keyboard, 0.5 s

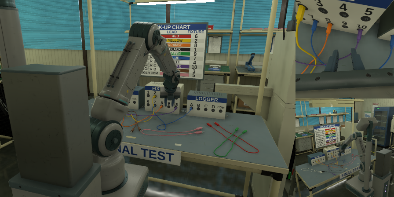R 126 378 1189, 2 86 50, 100 -1 -2, 28. Base. Camera 466, 0 28 96, 100 0 0

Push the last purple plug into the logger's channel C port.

> a81 f1 s45 q37
